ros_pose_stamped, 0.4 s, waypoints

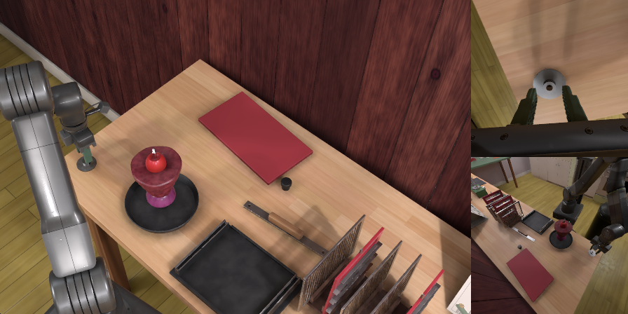R 414 363 47, 0 0 -100, -33 -94 0, 36. Base. Camera -244 -587 1420, 51 34 -79, 56 -83 0
pose: {position: {x: 0.4143, y: 0.3627, z: 0.0474}, orientation: {x: -0.986, y: 0.167, z: 0.000, w: 0.002}}
gripper: {position: 0.0361}
base: {forward: 0.0000, left: 0.0000, turn_left: 0.000}

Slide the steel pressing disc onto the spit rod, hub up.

pose: {position: {x: 0.4135, y: 0.3640, z: 0.0183}, orientation: {x: -0.987, y: 0.163, z: 0.001, w: 0.002}}
